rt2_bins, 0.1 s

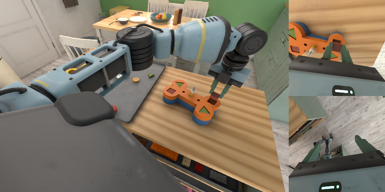R 383 -360 230, 1 0 -100, 0 -100 0, 110. L 618 124 103, 0 -1 -100, 4 -100 1, 28. Base. Head 46 46. Camera 155 58 466, 49 50 -72, 72 -70 0

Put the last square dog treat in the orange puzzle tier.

0 128 128 128 128 128 128 0 128 128 125 128 128 128 196 128 128 128 128 128
